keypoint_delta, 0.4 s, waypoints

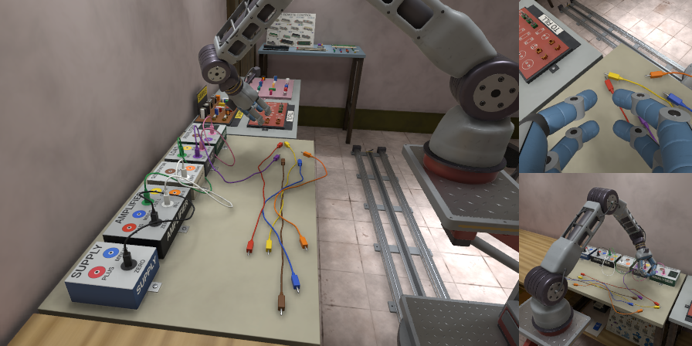R 7 371 1026, 48 72 50, 65 9 -75, 14, tips 18 -15 147, 18 15 146, -18 15 147, -18 -15 147. Base. Camera 514, 1 49 87, 100 -2 0

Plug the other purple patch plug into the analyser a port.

R536588440532425537532420549t500500500i500501500m500500501r500500500 B500500500
